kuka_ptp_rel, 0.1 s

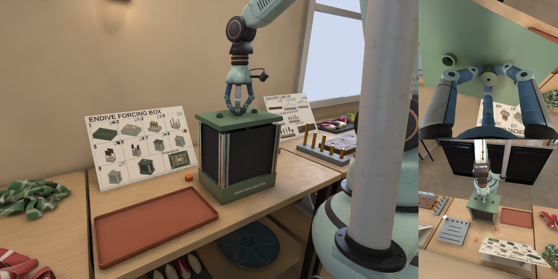R joints -13 2 112 -2 59 -63, 378 83 302, -1 0 -100, 23 97 0, 24, tips 0 -19 146, 17 10 146, -18 10 146. Torso joints 274. Base. Camera -175 555 449, 80 -50 -34, -54 -84 0

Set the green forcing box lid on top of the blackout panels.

PTP_REL {A1 -0.05, A2 0.05, A3 -0.04, A4 -0.14, A5 0.06, A6 0.40}
GRIP(9.0)
